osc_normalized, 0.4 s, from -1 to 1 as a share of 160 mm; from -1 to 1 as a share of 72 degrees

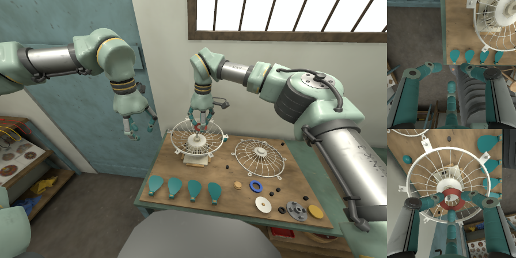R 553 39 250, -1 0 -100, -65 76 0, 40, tips 0 -25 147, 26 15 147, -25 14 147. L 424 242 299, 1 0 -100, 52 -86 1, 42, tips 0 29 146, 25 -15 146, -26 -14 146. Base. Camera 111 14 595, 76 10 -64, 13 -99 0

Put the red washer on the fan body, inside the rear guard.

[0.031, 0.042, -0.365, 0.000, 0.000, 0.000, 0.65, 0.000, 0.000, 0.000, 0.000, 0.000, 0.000, 0.000, 0.000, 0.000, 0.000, -0.001, 0.000, 0.000, 0.000, 0.000, 0.40, 0.000, 0.000, 0.000, 0.000, 0.000, 0.000, 0.000, 0.000, 0.000, 0.000, 0.000, 0.000]
